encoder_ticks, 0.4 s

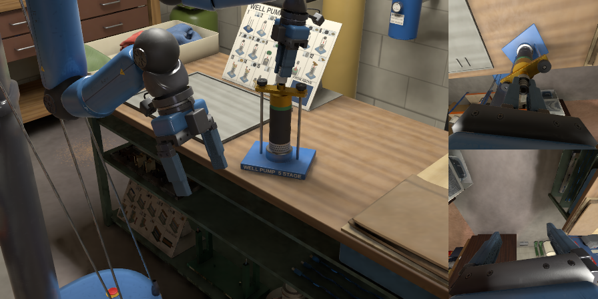R joints 54 -7 133 2 -105 -5, 293 -496 287, 24 -27 -93, 75 66 0, 94. L joints -23 46 54 6 -108 -144, 596 -33 274, -18 -3 -98, 20 -98 0, 19. Torso joints 840. Base. Camera 156 -1302 794, 19 85 -49, 97 -23 -2
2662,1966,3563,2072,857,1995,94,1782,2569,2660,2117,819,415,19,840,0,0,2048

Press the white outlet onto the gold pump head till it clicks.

2662,1967,3562,2072,857,1995,94,1783,2574,2644,2116,830,412,12,840,0,0,2048
